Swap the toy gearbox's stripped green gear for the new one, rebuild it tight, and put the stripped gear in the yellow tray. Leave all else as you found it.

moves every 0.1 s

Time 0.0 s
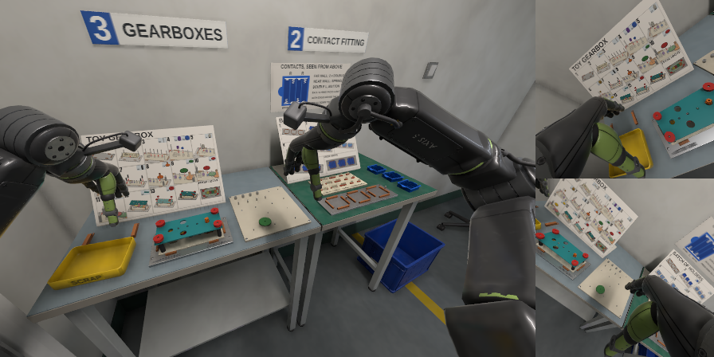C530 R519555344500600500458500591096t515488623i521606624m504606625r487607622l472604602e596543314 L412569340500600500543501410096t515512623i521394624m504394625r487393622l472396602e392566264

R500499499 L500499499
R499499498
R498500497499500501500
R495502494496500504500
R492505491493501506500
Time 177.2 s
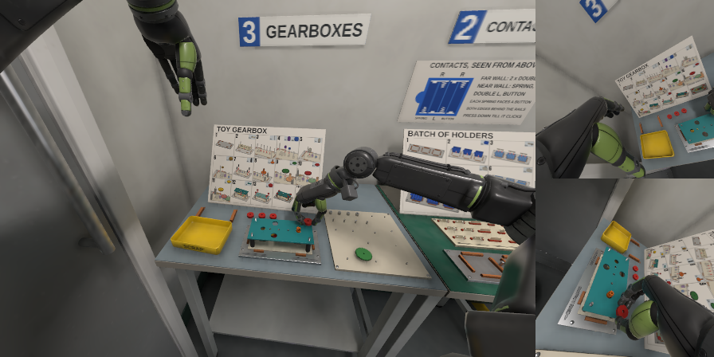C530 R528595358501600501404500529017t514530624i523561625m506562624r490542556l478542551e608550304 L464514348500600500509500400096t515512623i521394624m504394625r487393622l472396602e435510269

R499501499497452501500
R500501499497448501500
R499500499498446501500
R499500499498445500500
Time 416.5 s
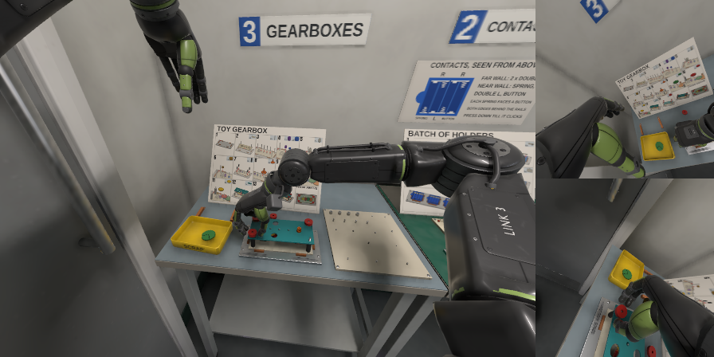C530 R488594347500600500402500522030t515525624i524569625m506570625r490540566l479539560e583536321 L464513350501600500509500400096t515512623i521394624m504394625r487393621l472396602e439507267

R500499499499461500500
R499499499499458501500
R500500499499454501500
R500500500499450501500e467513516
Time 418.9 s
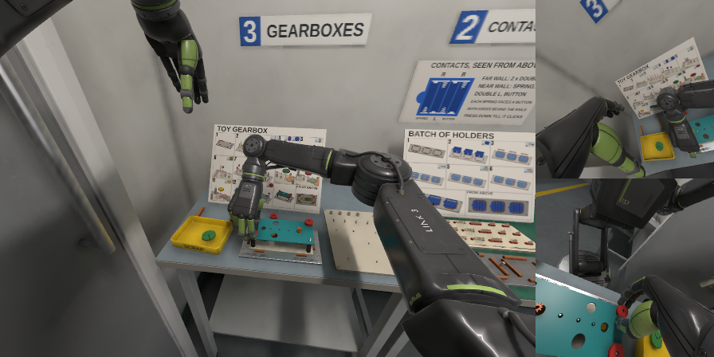C530 R488595347501600500467501406017t515531624i524562625m506564625r490540563l479539557e555548332 L464514349501600500509500400096t515512623i521394624m504394625r487393621l472396602e440507267

R500498498501553500500r500500497
R499498498502555500500r500500497l500500498e550494486
R499498498502554500500i498492498r500500497l500500498
R499498498502553500500e538485482
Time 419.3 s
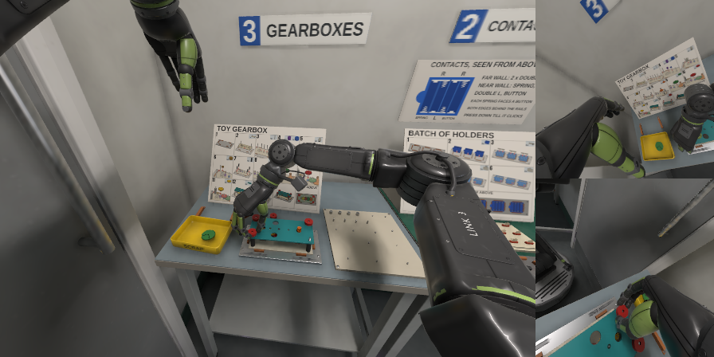C530 R488594347501600500405501468017t515531624i524561625m506564625r490540559l479540554e575545327 L464513349501600500509500400096t515512623i521394624m504394625r487393621l472396602e440507267

R499498498502549501500m499491497r500501497l500501498e528477482
R500499499502543501500
R500498499501539500500
R500498499501537499500r499501499l500501499
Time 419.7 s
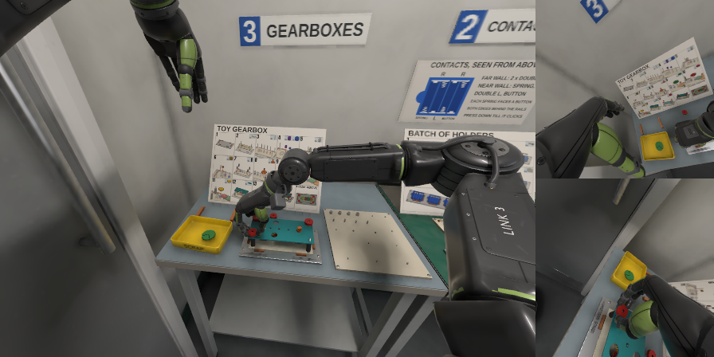C530 R488594347500600500405500530017t515531624i524562625m506564625r490541557l478541552e583536321 L464513350501600500509500400096t515512623i521394624m504394625r487393621l472396602e440507267

R500499499502536499500
R500499499502536500500e494491500
R500499499501538500500e490506508
R500499500501543499500e481509513
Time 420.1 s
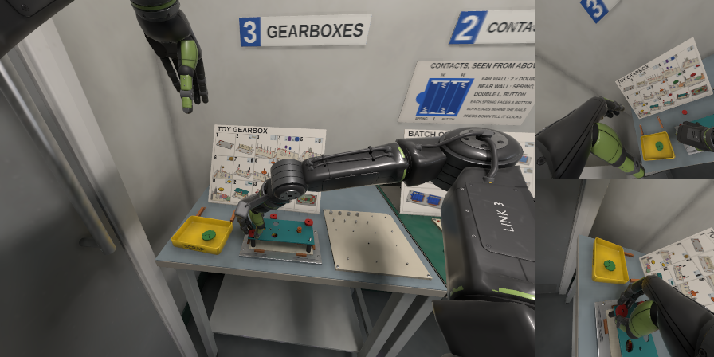C530 R487594346500600500434500575017t516532624i524562626m506564625r490542556l478542551e581533321 L464514350501600500509500400096t515512623i521394624m504394625r487393621l472396602e440507267

R499499500502548499500t501514496m500492497r500501499l500500499
R499498499502552500500t501516495i498490497
R499498499502554500500
R500499499502554499500e445484505
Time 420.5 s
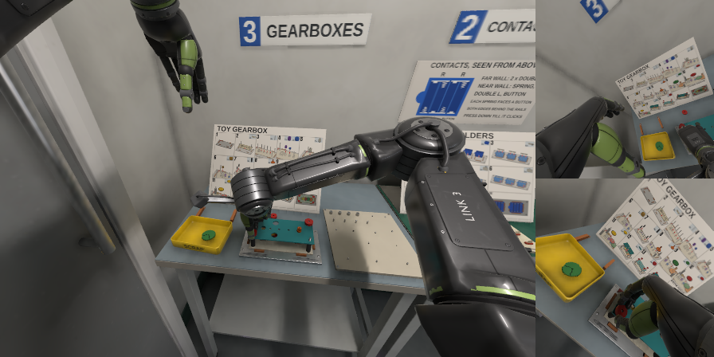C530 R487595346499600500506500600017t516531624i524562626m506563625r490543555l478542551e563530326 L464513350501600500509500400096t515512623i521394624m504394625r487393621l472396602e440507267

R500499499502551499500e448485501
R500498499502538499500
R500499499501525499500
R501499499500519500500
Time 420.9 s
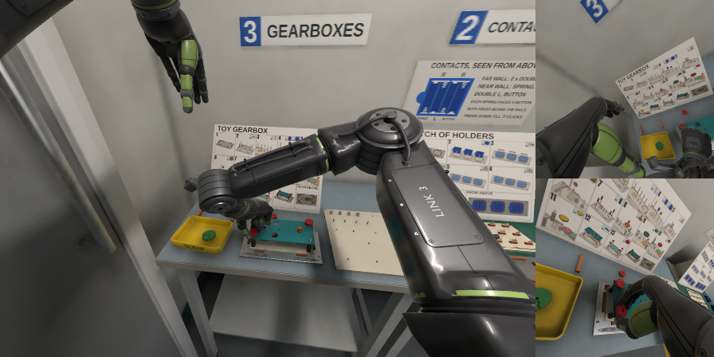C530 R487595346500600500552500585017t516531624i524562626m506563625r490543555l478542551e547526327 L464514349501600500509500400096t515512623i521394624m504394625r487393621l472396602e440507267

R501498500500518500500
R500499500501518499500e485499499
R500499499501521499500e481493495
R501499499501534500500e474491493
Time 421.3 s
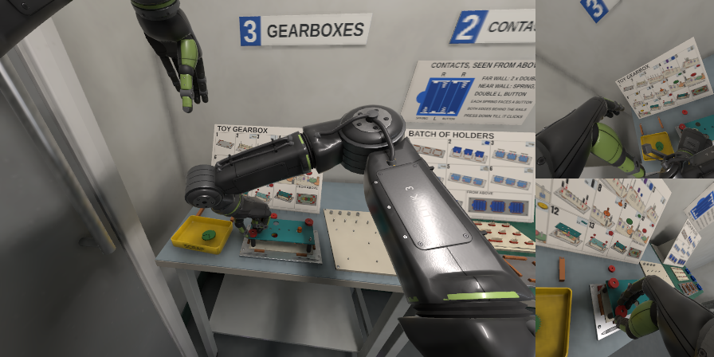C530 R487595346500600500579499561017t516531624i524562626m506563625r490543555l478542551e540525326 L464513350501600500509500400096t515512623i521394624m504394625r487393621l472396602e440507267

R501499500501548500500e469493492
R500498500501553500500e470500494
R500498500501549500500
R500499499501529500500
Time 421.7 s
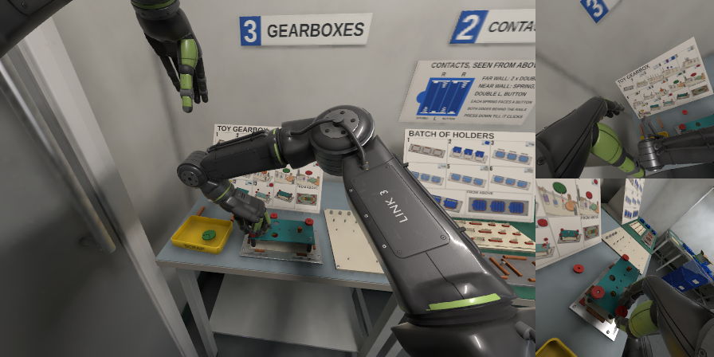C530 R487595346500600500600500499017t515531624i524562626m506564625r490543555l478542551e529525324 L464513350501600500509500400096t515512623i521394624m504394625r487393621l472396602e441507267

hold
R500498498500501500500
Rt500511497i499495498m500495498
Rt500513496i499494498m500494498
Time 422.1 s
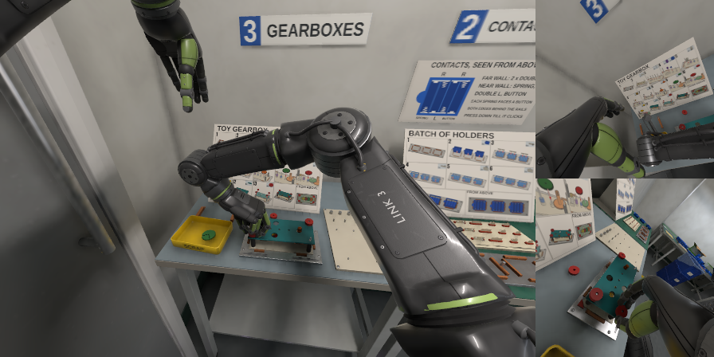C530 R487595346500600500600500490017t515531624i524562625m506564625r490543555l478542551e528526324 L464513349501600500509500400096t515512623i521394624m504394625r487393621l472396602e440507267

R500499499500498500500t500510497i499495498m500495498
R500499499500493500500t500503499i500498499m500498499
R500498499500484500500t501499500i500501500m500501500e503493498
R500498499500468500500t501497500i500503500m500504500
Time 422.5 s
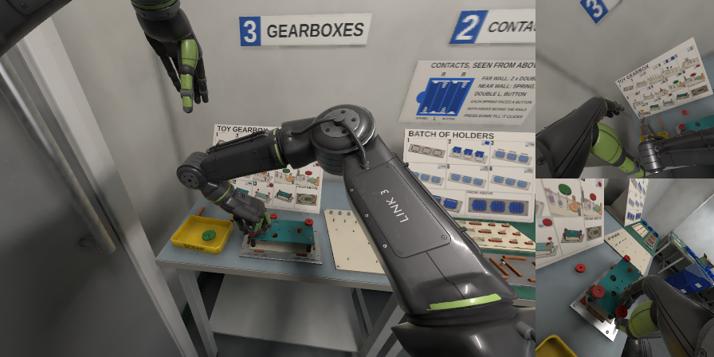C530 R487596346500600500600500509020t516529624i524563625m506565625r490543555l478542551e529525324 L464514349501600500509500400096t515512623i521394624m504394625r487393621l472396602e440507267

R500498499499454500500t500495500i500506500m500506500r500500501
R500498498498448500500t499495500i500507500m500505500r500499502l500499501e525486497
R500498498499447500500i500504500m500502500r500498506l501498505
R501498498499448500500t500499500r500499504l501497505
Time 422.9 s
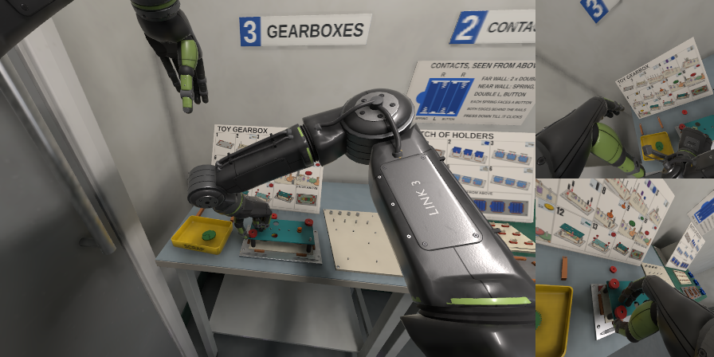C530 R487595346500600500564500577031t515524624i524569625m506570625r490541560l478540554e539519323 L464514349501600500509500400096t515512623i521394624m504394625r487393621l472396602e440507267

R500498498499448500500r500499506l501499506e543496499
R500498499498448500500r500499505
R500499499498448500500l501500503e552507498
R500499499498448501500r500500502l500500502
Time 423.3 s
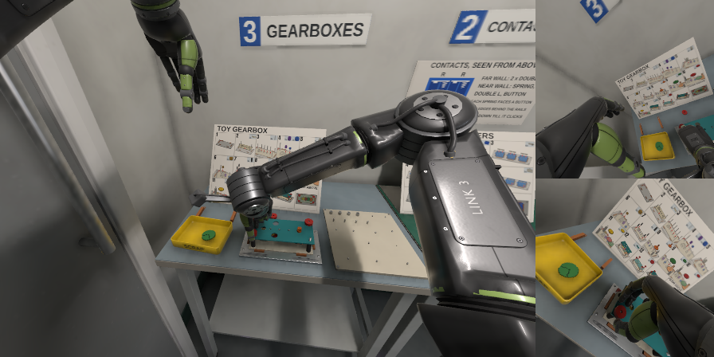C530 R487594346501600500500500600030t515524624i524569625m506570625r490540565l479539558e559520322 L464513350501600500509500400096t515512623i521394624m504394625r487393621l472396602e440507267

R501499498498448501500r500500501e552518495
R501499499499452501500l500500501
R500499499499456501500
R500499499498459500500
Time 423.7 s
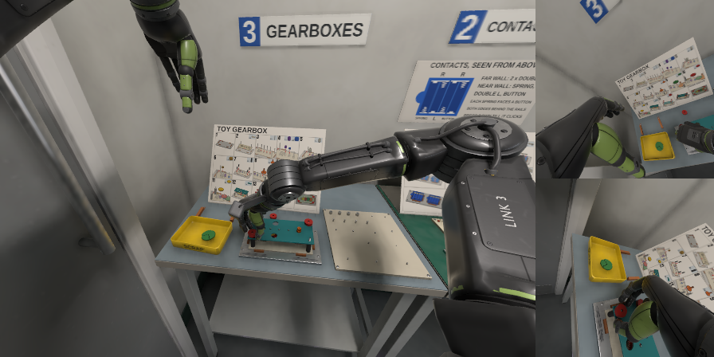C530 R487594346501600500428500569030t515524624i524569625m506570625r490540566l478539560e578528320 L464514350501600500509500400096t515512623i521394624m504394625r487393621l472396602e439507267

R499499500498462500500
R499499500498463501500
R500499500499463501500
R501499500499462501500
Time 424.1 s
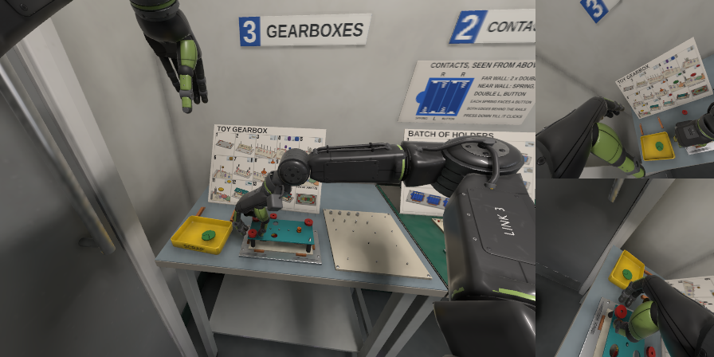C530 R488594347500600500402500521030t515524624i524569625m506570625r490540566l478539560e583536321 L464514350501600500509500400096t515512623i521394624m504394625r487393621l472396602e439507267

R500500499499461500500
R500500499499458500500
R499499499499453500500e475516515
R499499499499450501500
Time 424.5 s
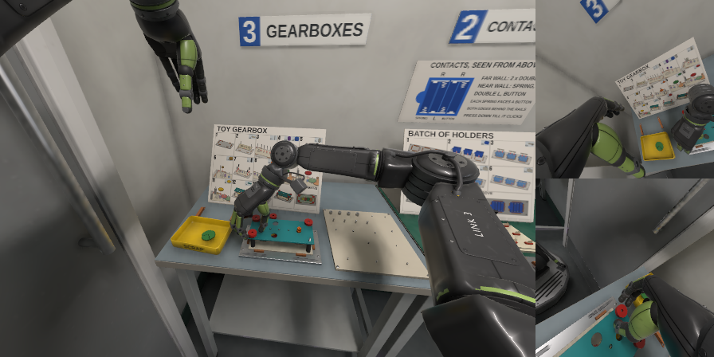C530 R488594347501600500406501466030t515524624i524569625m506570625r490540566l478539560e576544326 L464514350501600500509500400096t515512623i521394624m504394625r487393621l472396602e439507267

R499499499499448501500e458510516
R500500500499447500500
R499499500499447500500e447502511
R499499499499447500500
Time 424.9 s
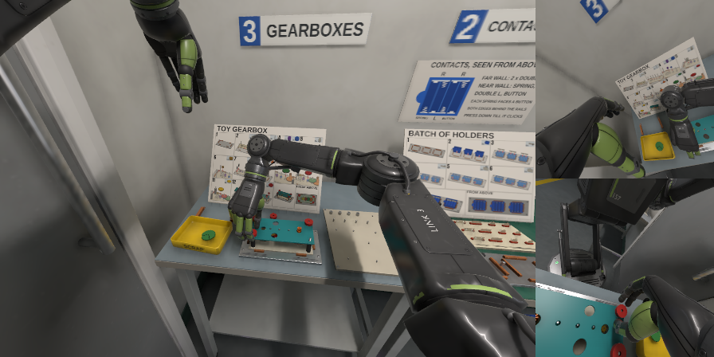C530 R487594347499600500467499406030t515524624i524569625m506570625r490540566l478539560e557547332 L464513349501600500509500400096t515512623i521394624m504394625r487393621l472396602e440507267

R500499499500447499500
R500500499500463499500e465500501
R500499499500484499500
R501499500
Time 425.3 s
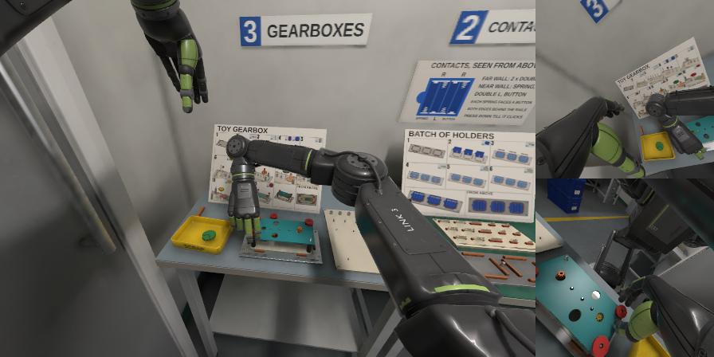C530 R488595347500600499510499401030t515524624i524569625m506570625r490540566l478539560e544548333 L464513349501600500509500400096t515512623i521394624m504394625r487393621l472396602e440507267

hold
hold
hold
Rt500504500i499495500m500495500
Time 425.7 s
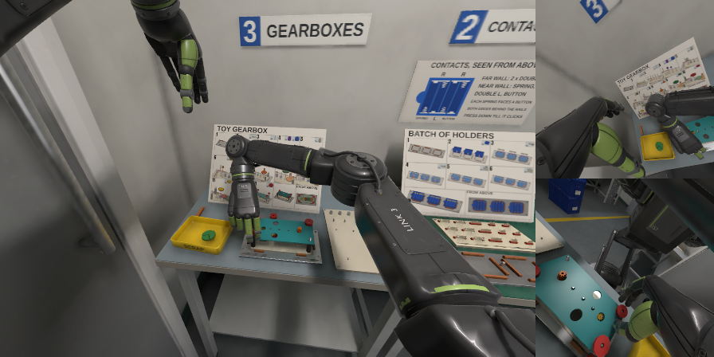C530 R488595347500600500510500401030t515524624i524569625m506570625r490540566l478539560e544548333 L464513349501600500509500400096t515512623i521394624m504394625r487393621l472396602e440507267

R499499499501501500500
R499499499501502500500t500504500i500495500m500495500
R500499498500503500500t500504500i500496500m500495500
R500499498500506500500
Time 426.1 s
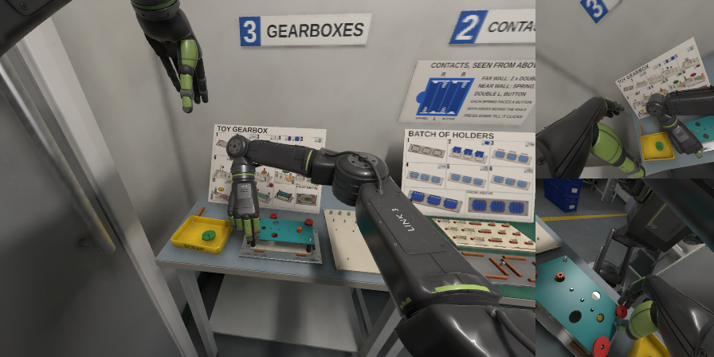C530 R488595347500600500508500400021t515529624i524564625m506564625r490540566l478539560e544548333 L464513349501600500509500400096t515512623i521394624m504394625r487393621l472396602e440507267

R500499499500510500500t500499500i500499500m500499500
R500499499501521500500t501507498i500497499m500497498r500500499l501500499
R500499499501533500500t502514496i499494498m500494497r500500497l501500497e528498499
R500499499501543500500t502518494i498492497m500492496
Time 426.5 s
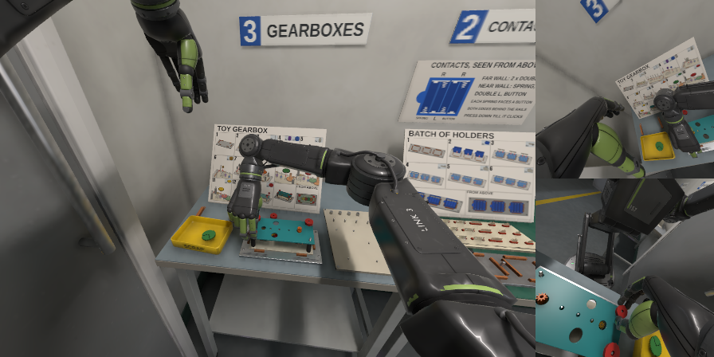C530 R488595347500600500469500405017t515530624i524562625m506563625r490540564l479539558e552547333 L464513349501600500509500400096t515512623i521394624m504394625r487393621l472396602e440507267

R500498498502551500500t502517495m500492497r500500497l501500497
R500498498502554500500t502517495i499491498m500491497r500500497l501500498e550495489
R500498498501555500500l500500498
R500499498501554500500r500500497l500500498e542488483
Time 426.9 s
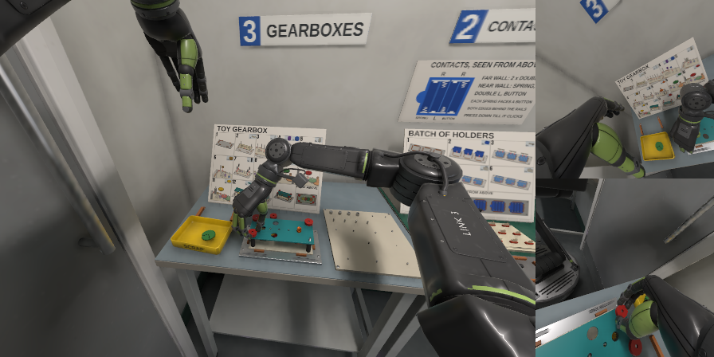C530 R488594347501600500410501457017t514531624i524562626m506563625r490540561l479539555e572545328 L464513349501600500509500400096t515512623i521394624m504394625r487393621l472396602e440507267

R500499498502553500500i498492497l500500498e533480482
R500499498502547500500r500501497l500501498e523476483
R500499498501541500500
R500499499501538500500
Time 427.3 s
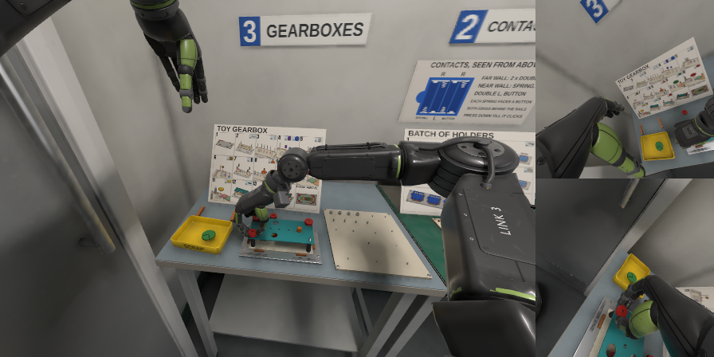C530 R488594347500600500402501522017t515531624i524562625m506563625r490540558l478540553e582536322 L464513350501600500509500400096t515512623i521394624m504394625r487393621l472396602e440507267

R500499499502536500500t504516495m499490496r500501499l500501498
R500499499502536499500e495484497
R500499499502536499500e492497503
R499499499502540500500t501516495i498490497m500491496r499501499l500501499e487508510
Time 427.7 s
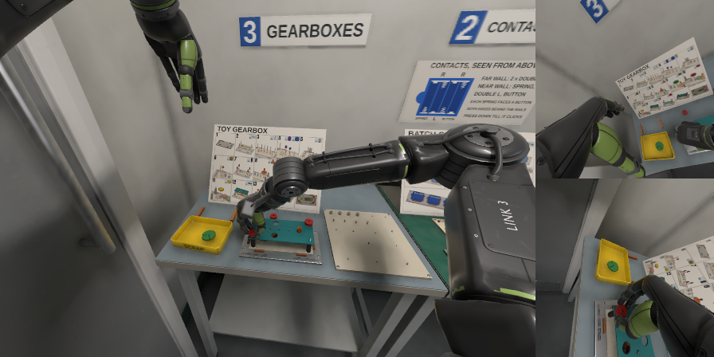C530 R488594346501600500427500569017t517531624i524563625m506562625r490541557l478541551e581531320 L464513350501600500509500400096t515512623i521394624m504394625r487393621l472396602e440507267

R499498499502545500500e477505513
R499498499502549500500
R499499499502552500500e452486510
R499498500502555500500
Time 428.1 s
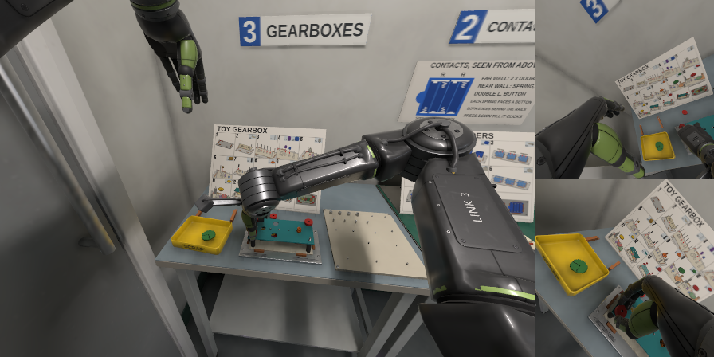C530 R487595346500600500494500600017t516531624i524562625m506562625r490542556l478542551e567530325 L464514350501600500509500400096t515512623i521394624m504394625r487393621l472396602e440507267

R499498499502555499500e444486504
R499499499501554499500e446488500
R499498499502555500500
R500499499502555499500e455496496
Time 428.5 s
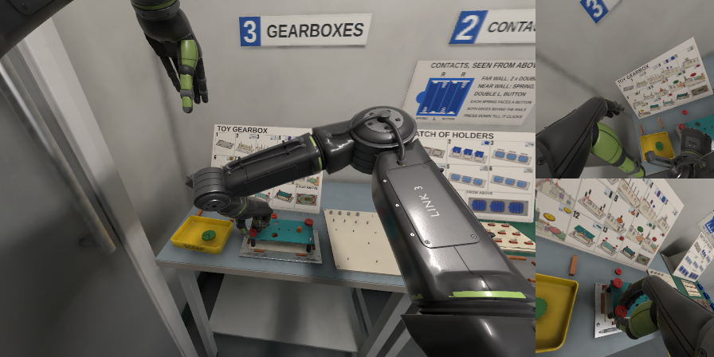C530 R487595346500600500561500579017t516531624i524562625m506562625r490542556l478542551e545526326 L464513350501600500509500400096t515512623i521394624m504394625r487393621l472396602e440507267

R500499499501554499500e459492492
R500498500501554500500e465495492
R500498500502554500500
R500498500501542500500
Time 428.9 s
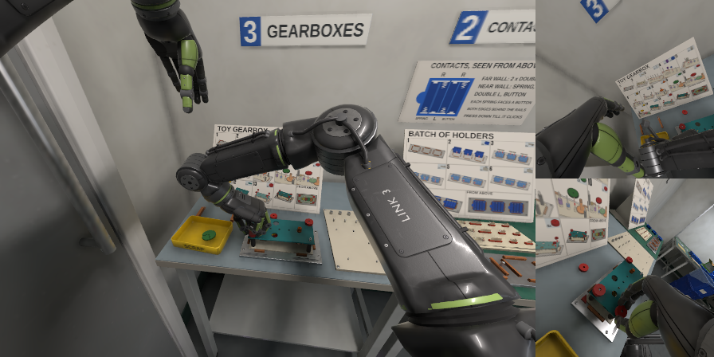C530 R487595346500600500600500501017t516531624i524562625m506562625r490542556l478542551e530525324 L464514349501600500509500400096t515512623i521394624m504394625r487393621l472396602e440507267

R500499499500520500500
Rt501514496i499493498m500493498r500501499
Rt501511497i499494498m500495498
hold
